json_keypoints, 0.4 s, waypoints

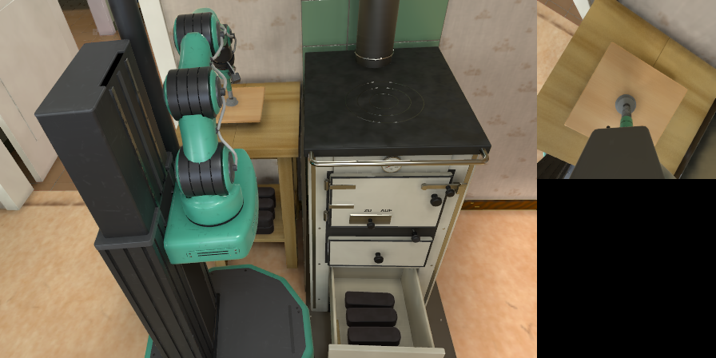R 67 572 766, -1 27 -96, 87 47 12, 0. Camera 213 -630 1493, -3 74 -68, 100 -3 -8
{"arm": {"points": [68.6, 539.3, 881.8, 58.5, 567.5, 765.1, 76.0, 576.9, 767.6]}}

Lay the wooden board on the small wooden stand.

{"arm": {"points": [70.0, 542.0, 869.4, 58.7, 567.7, 752.3, 76.2, 577.1, 754.4]}}
